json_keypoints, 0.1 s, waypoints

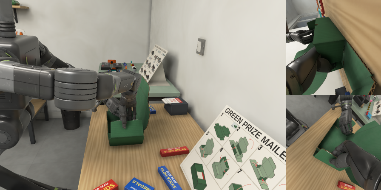R 443 -121 893, -1 -27 -96, 2 96 -27, 0, tips 15 38 125, 21 52 125, 4 53 125, -12 52 122, -28 54 110. L 492 107 818, 86 -10 -49, 9 99 -6, 0, tips 12 -43 124, 20 -56 126, 4 -55 126, -13 -55 122, -27 -51 110. Base. Camera 342 -895 1325, 21 91 -35, 98 -21 4
{"right": {"points": [444.7, -88.2, 1008.4, 443.2, -130.2, 895.6, 443.6, -111.0, 890.1], "thumb": [14.8, 38.1, 125.1], "index": [20.7, 52.2, 124.5], "middle": [3.8, 53.1, 124.7], "ring": [-12.4, 52.3, 122.3], "little": [-28.2, 54.2, 110.0]}, "left": {"points": [388.2, 119.3, 876.8, 492.8, 116.8, 817.2, 491.1, 96.9, 818.3], "thumb": [11.6, -42.8, 123.6], "index": [20.3, -56.1, 126.0], "middle": [4.0, -54.9, 125.5], "ring": [-12.6, -54.5, 121.8], "little": [-27.2, -51.3, 109.6]}, "base": [0.0, 0.0, 0.000]}

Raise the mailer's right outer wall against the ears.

{"right": {"points": [446.8, -37.8, 1002.6, 444.8, -94.3, 896.2, 445.4, -75.9, 888.4], "thumb": [15.9, 52.0, 120.5], "index": [20.2, 48.5, 122.6], "middle": [3.9, 51.4, 123.6], "ring": [-11.6, 48.0, 120.4], "little": [-27.2, 50.4, 108.7]}, "left": {"points": [388.5, 120.7, 863.8, 493.7, 118.5, 805.1, 492.0, 98.6, 806.2], "thumb": [16.9, -61.9, 115.7], "index": [20.1, -42.6, 120.9], "middle": [4.4, -49.2, 123.0], "ring": [-12.1, -51.0, 120.6], "little": [-27.6, -52.2, 109.6]}, "base": [0.0, -0.7, 0.000]}
